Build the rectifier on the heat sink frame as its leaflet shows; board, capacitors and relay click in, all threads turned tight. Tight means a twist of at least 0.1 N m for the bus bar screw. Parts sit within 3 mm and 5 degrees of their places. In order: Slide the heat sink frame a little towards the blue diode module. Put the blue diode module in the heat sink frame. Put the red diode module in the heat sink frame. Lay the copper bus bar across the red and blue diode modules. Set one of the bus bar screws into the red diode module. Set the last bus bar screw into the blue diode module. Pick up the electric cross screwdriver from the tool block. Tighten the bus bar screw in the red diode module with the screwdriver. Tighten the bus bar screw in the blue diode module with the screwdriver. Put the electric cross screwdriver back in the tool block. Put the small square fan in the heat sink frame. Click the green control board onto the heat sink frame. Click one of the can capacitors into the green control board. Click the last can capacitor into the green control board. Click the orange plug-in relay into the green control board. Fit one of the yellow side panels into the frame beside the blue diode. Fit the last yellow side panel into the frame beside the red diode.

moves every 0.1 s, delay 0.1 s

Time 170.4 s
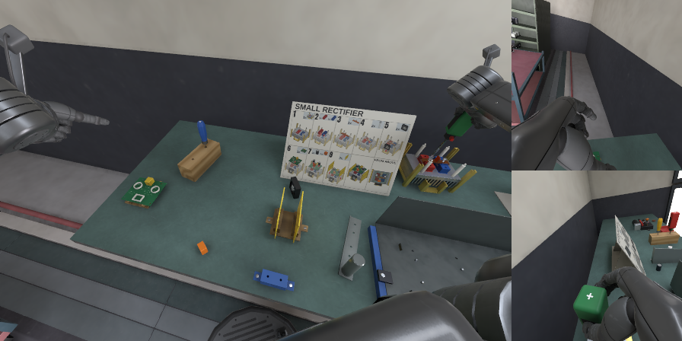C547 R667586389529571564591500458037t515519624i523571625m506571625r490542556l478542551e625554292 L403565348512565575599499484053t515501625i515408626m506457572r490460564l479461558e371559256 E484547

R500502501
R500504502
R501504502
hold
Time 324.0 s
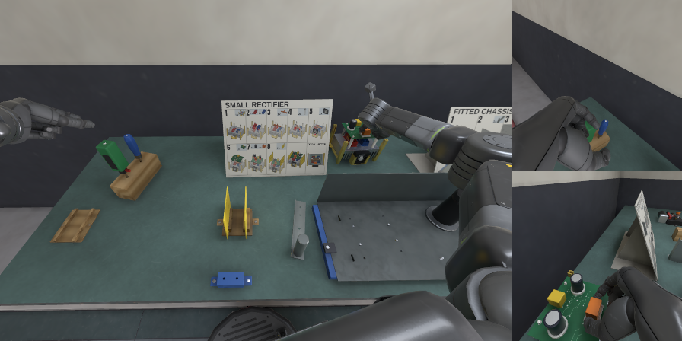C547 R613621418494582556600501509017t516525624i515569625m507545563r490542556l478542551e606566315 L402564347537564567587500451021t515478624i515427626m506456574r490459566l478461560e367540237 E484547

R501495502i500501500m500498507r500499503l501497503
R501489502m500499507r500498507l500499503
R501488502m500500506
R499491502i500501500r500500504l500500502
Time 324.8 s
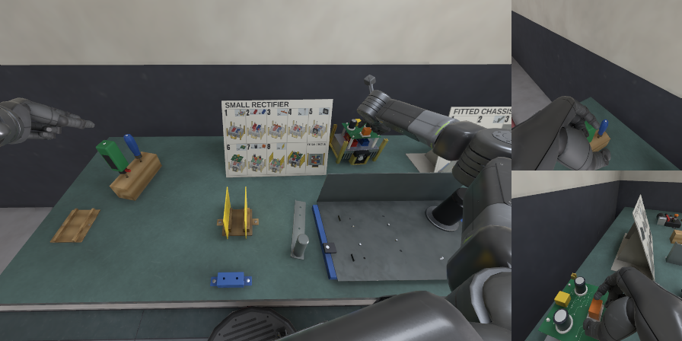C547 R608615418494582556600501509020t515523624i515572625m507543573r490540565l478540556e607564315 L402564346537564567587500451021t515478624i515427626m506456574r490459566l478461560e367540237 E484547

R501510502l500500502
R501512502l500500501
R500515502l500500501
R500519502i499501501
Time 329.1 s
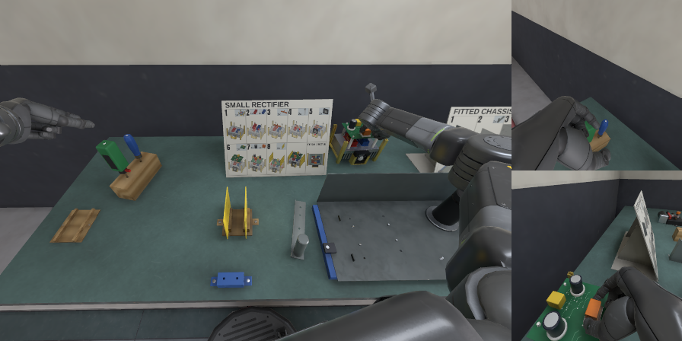C547 R613621418494582557600501509015t515525624i515565625m507543574r490540566l479539560e606567315 L402564347537564567587500451021t515478624i515427626m506456574r490459566l478461560e367540237 E484547

R501500502m500500497r500500497
R501499502m500500497r500501498l500501498
Rt501505499r500501498
hold
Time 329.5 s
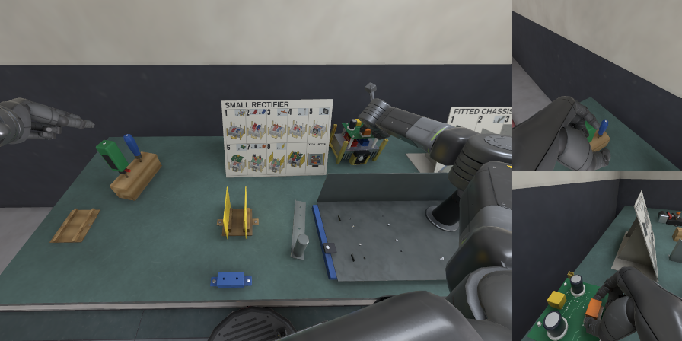C547 R613621418494582557600501509014t515526624i515565626m507544570r490540562l479539557e606566314 L402564346537564567587500451021t515478624i515427626m506456574r490459566l478461560e367540237 E484547

hold
R501501502t501503500i501497500
R501502502t499500500i500499500
Rt500499500i500501500
R501501502t500498500i500502500
Rt501498500i500503500
Rt501497500i500503500
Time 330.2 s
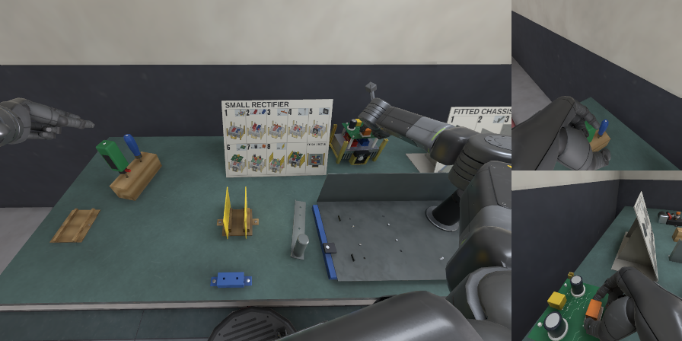C547 R613620418494582557600501509016t514524625i515567626m507543568r490541561l479540556e607566315 L402564346537564567587500451021t515478624i515427626m506456574r490459566l478461560e367540237 E484547

Rt501496500i500506500m500500502r500500502l500500501
R501500502t500497500m500499503l500500502
R499487501t500499500m499500504
R496473500m499500504r500500502l500500502
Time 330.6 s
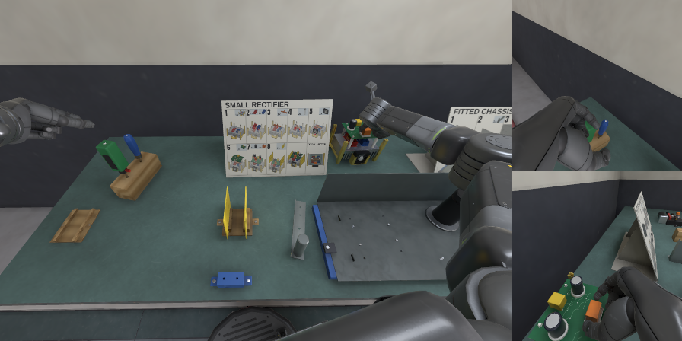C547 R613620418494582557600501509022t515520625i515572626m507543570r490541563l478540557e607566315 L402564346537564567587500451021t515478624i515427626m506456574r490459566l478461560e367540237 E484547

R482473494499497500500r500500502e512483491
R467482487498495499500
R457495482498493499500r500499501
R453502480498493499500r500499501l501499501
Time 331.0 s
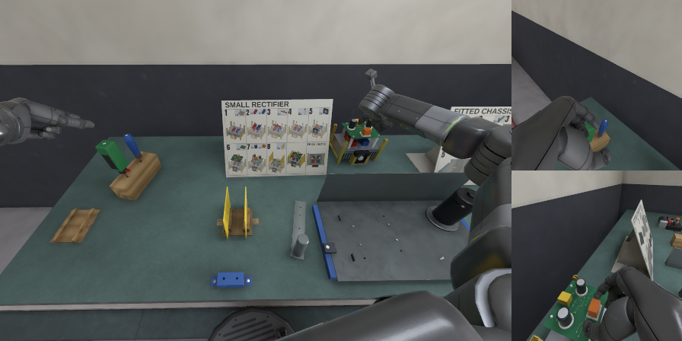C547 R605609415493583556599500513023t515520625i515574626m506543574r490541565l478540559e610561312 L402564346537564567587500451021t515478624i515427626m506456574r490459566l478461560e367540237 E484547

R452506480498493499500
R452507480498492500500
R452506480498492500500
R452505480498493500500
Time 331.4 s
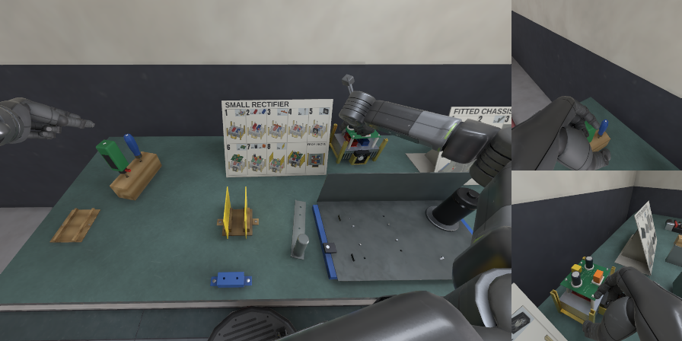C547 R584609405488584553597499524023t515520625i515574626m506543574r490540566l479539560e611561311 L402564347537564567587500451021t515478624i515427626m506456574r490459566l478461560e367540237 E484547

R451505479498493499500
R451506480498492499500
R452506480498492500500e486498512
R452506480498493500500
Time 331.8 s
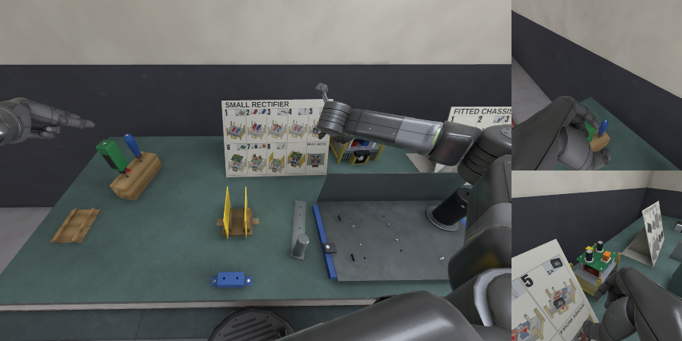C547 R562611395483585550594498535023t515520625i515574626m506543574r490540566l479539560e607562315 L402564347537564567587500451021t515478624i515427626m506456574r490459566l478461560e367540237 E484547

R451505480498493499500
R451505480498492499500
R451505480498492499500
R451505479497492500500
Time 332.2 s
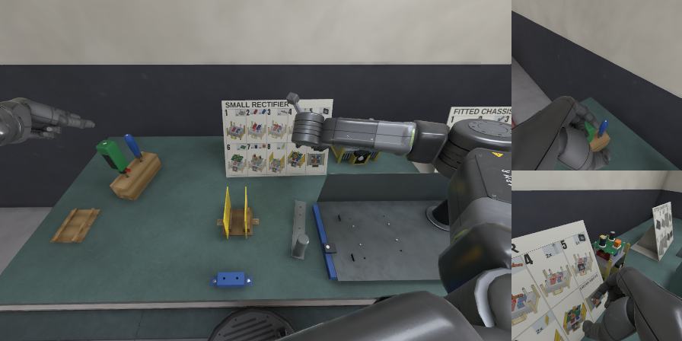C547 R541612385479587546589498545023t515520625i515574626m506543574r490540566l479539560e599563321 L402564347537564567587500451021t515478624i515427626m506456574r490459566l478461560e367540237 E484547

R452505480498493500500
R453505480498493499500
R460505483498494499500e468498514
R470504488498495500500e474491511
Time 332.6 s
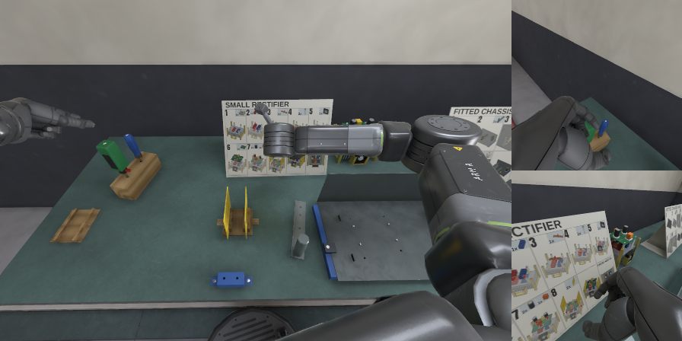C547 R519614376476588541584498554023t515520625i515574626m506543574r490540566l479539560e586565328 L402564347537564567587500451021t515478624i515427626m506456574r490459566l478461560e367540237 E484547

R485503495e484489507
R496502499
hold
hold
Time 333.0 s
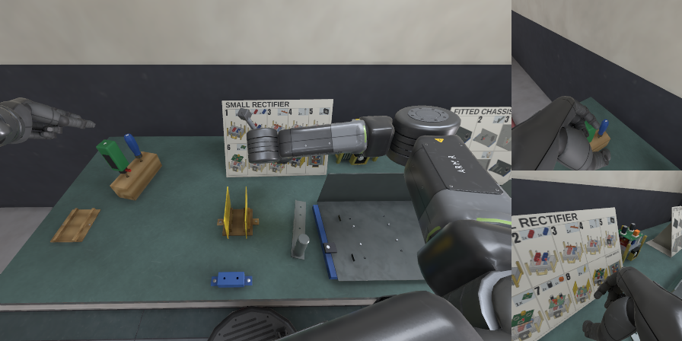C547 R511614372474589538581499558023t515520625i515574626m506543574r490540566l479539560e580562331 L403564347537564567587500451021t515478624i515427626m506456574r490459566l478461560e368540237 E484547

hold
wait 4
Rt500499500i500501500m500501501
Rt500492501i501509501m500501512
Rt500481501i504520501m499511532
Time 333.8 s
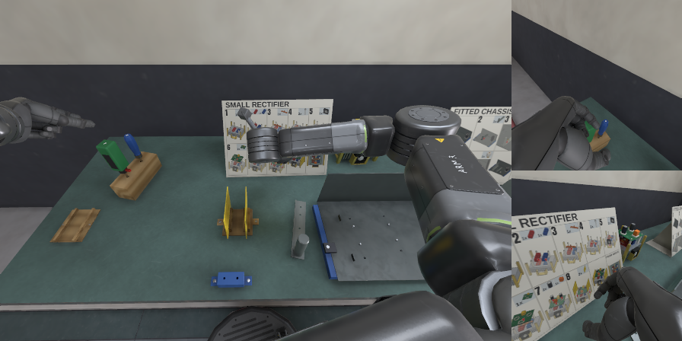C547 R511614372474589538581499558023t515520625i515574626m506543574r490540566l479539560e580562331 L403564347537564567587500451021t515478624i515427626m506456574r490459566l478461560e368540237 E484547

Rt500473499i504523499m498540546
Rt500476497i506522497m501561537
Rt500485497i505513497m501545518
Rm502527502
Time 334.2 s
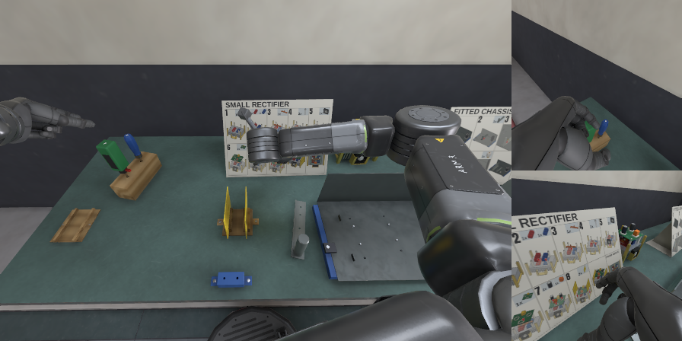C547 R511614372474589538581499558080t515495625i520599626m504579623r490540566l479539560e580562331 L403564347537564567587500451021t515478624i515427626m506456574r490459566l478461560e368540237 E484547

hold
Ri501501500
Rm500502500
hold
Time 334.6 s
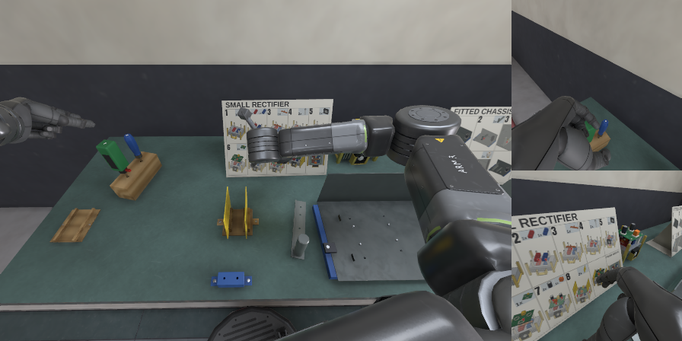C547 R511614372474589538581499558096t515488623i523606624m506605625r490540566l479539560e580562331 L403564347537564567587500451021t515478624i515427626m506456574r490459566l478461560e368540237 E484547

hold
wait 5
B500501499
B499506492
B498514481
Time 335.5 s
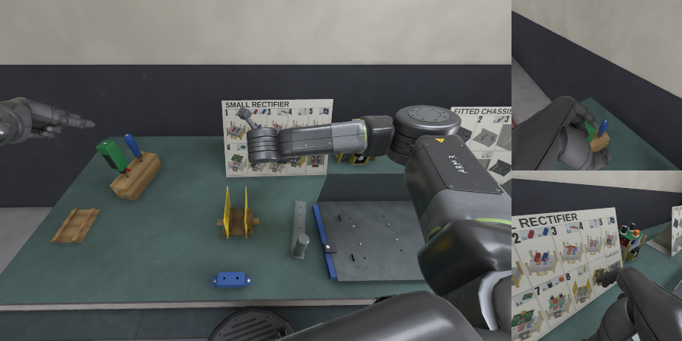C547 R511614372474589538581499558096t515488623i524606624m506606625r490540566l479539560e580562331 L403564347537564567587500451021t515478624i515427626m506456574r490459566l478461560e367540237 E484547

R499501500 B497523469
B497532458
B496539448
B495545441
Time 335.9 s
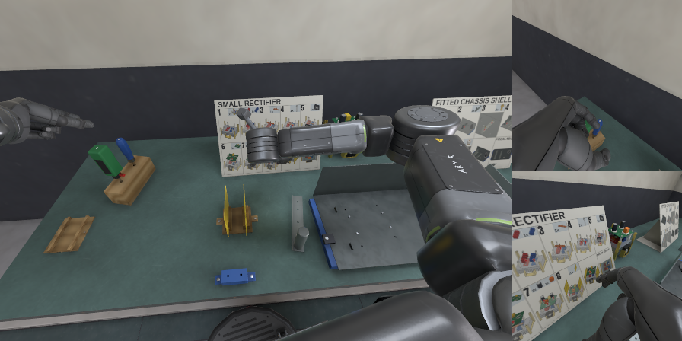C547 R510614372474589538581499558096t515488623i524606624m506606625r490540566l479539560e579562331 L402564347537564567587500451021t515478624i515427626m506456574r490459566l478461560e367540237 E484547

B496549434
B496553429
B496557425
B496558424
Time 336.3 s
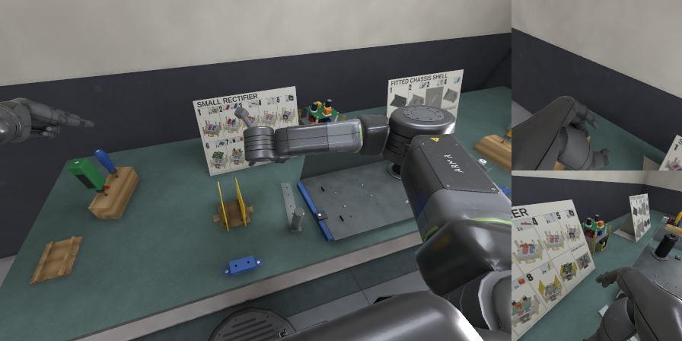C547 R508614373473589538581500558096t515488623i524606624m506606625r490540566l479539560e574562333 L400564348537564567587501451021t515478624i515427626m506456574r490459566l478461560e363540239 E484547

B496557424
B496554427
R502503503500500500500 B496550432
B498546436
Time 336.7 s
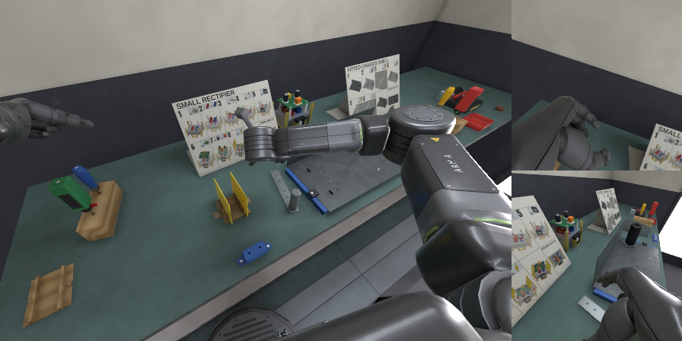C547 R509614373474589538581499558096t515488623i524606624m506606625r490540566l479539560e576562333 L400564348537564567587500451021t515478624i515427626m506456574r490459566l478461560e366540239 E484547

B499541443
B498535454
B496527467
B497517478
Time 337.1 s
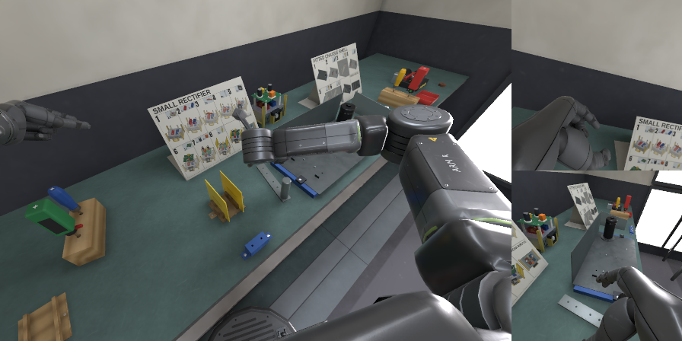C547 R507614371474589538581499558096t515488623i524606624m506606625r490540566l479539560e573562331 L399565346537564567587500452021t515478624i515427626m506456574r490459566l478461560e363541234 E484547

R506501501 B498507489
hold
hold
hold
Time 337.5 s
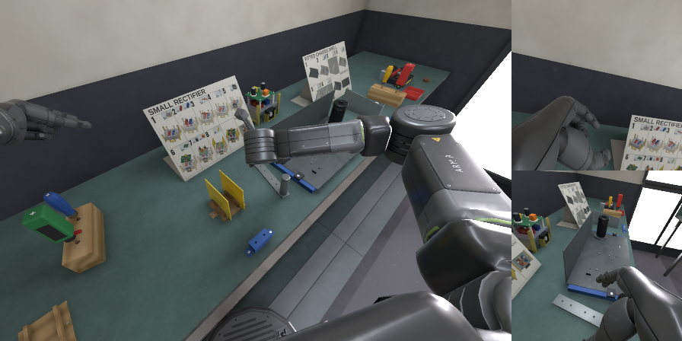C548 R508614370474589538581499558096t515488623i524606624m506606625r490540566l479539560e575562330 L400564346537564567587501451021t515478624i515427626m506456574r490459566l478461560e364541234 E484547

hold
hold
hold
hold
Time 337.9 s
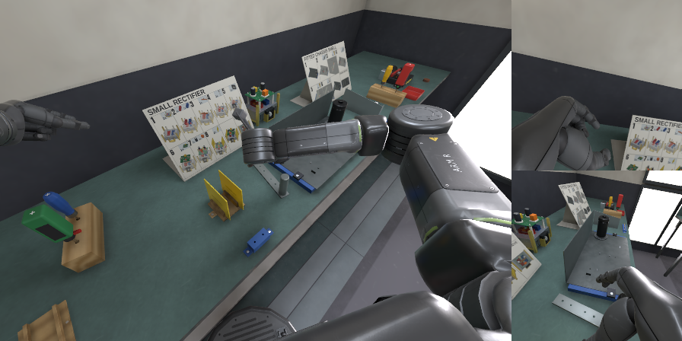C548 R507614370474589538581499558096t515488623i524606624m506606625r490540566l479539560e574562330 L399564346537564567587500451021t515478624i515427626m506456574r490459566l478461560e363541234 E484547

hold
hold
hold
hold
